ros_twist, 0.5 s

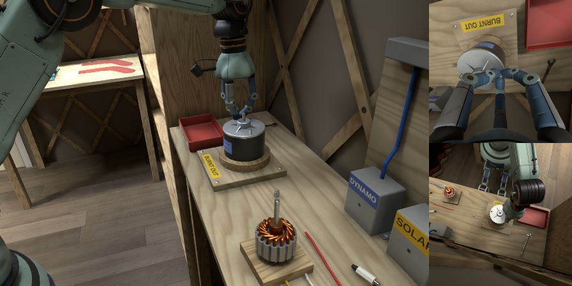R 520 192 126, 1 -9 -100, 63 78 -7, 5, tips 0 -10 147, 9 6 146, -9 4 146. Base. Camera 286 -496 442, 21 85 -48, 96 -27 -6

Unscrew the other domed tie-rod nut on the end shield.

twist: {linear: {x: 0.000, y: 0.001, z: 0.000}, angular: {x: -0.02, y: 0.21, z: 2.16}}
gripper: {position: 0.000}
thumb: {thumb_x: 0.000, thumb_y: 0.000, thumb_z: 0.000}
index: {index_x: 0.000, index_y: 0.000, index_z: 0.000}
middle: {middle_x: 0.000, middle_y: 0.000, middle_z: 0.000}
cmd_vel: {linear: {x: 0.000, y: 0.000}, angular: {z: 0.000}}
